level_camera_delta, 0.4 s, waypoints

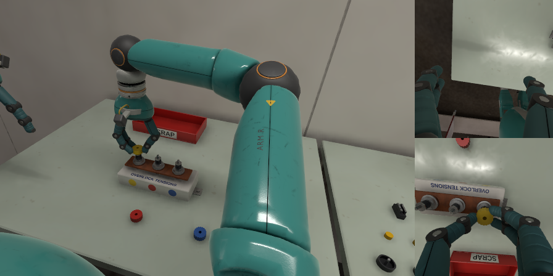R -154 376 515, -1 100 0, -99 -1 11, 18, tips 0 -18 145, 12 16 146, -12 18 146. L -451 302 480, 0 100 0, 99 0 -15, 126, tips 0 75 145, 12 -74 147, -12 -74 147. Base. Camera 482, 4 55 84, 100 -6 0

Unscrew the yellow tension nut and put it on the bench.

R499500500501389500485t500513495i500494497m500493497 L500500500 B500500500
